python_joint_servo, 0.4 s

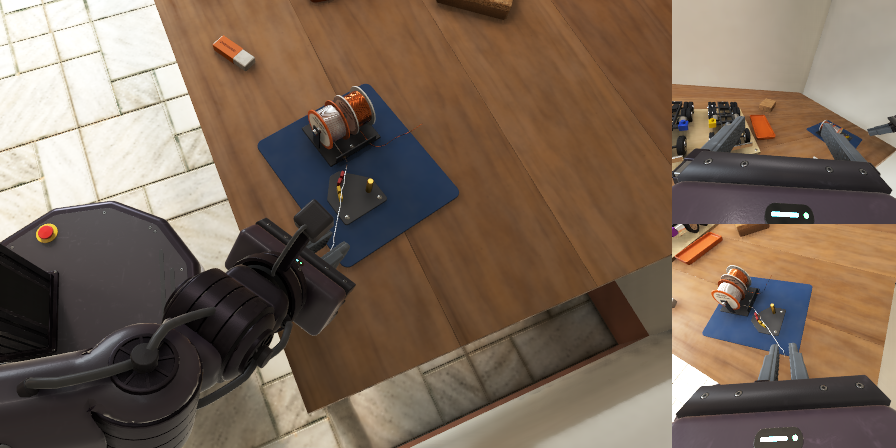R joints 0 19 -11 72 -37 -18 4, 508 -156 860, 51 48 -71, 68 -73 0, 14. L joints -38 38 -12 88 17 40 -139, 378 316 965, 94 -33 -7, -31 -94 14, 110. Torso joints 945. Base. Camera 459 -345 1403, 10 36 -93, 98 -17 4
right.servo_j([0.002, 0.323, -0.188, 1.262, -0.645, -0.311, 0.067])
right.gripper.move(0.014)
left.servo_j([-0.661, 0.657, -0.212, 1.534, 0.300, 0.696, -2.429])
left.gripper.move(0.110)
torso.move(0.945)
base.move(0.000, 0.000, 0.000)

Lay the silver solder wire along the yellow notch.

right.servo_j([0.065, 0.325, -0.225, 1.205, -0.691, -0.327, 0.050])
right.gripper.move(0.016)
left.servo_j([-0.659, 0.657, -0.212, 1.533, 0.299, 0.695, -2.429])
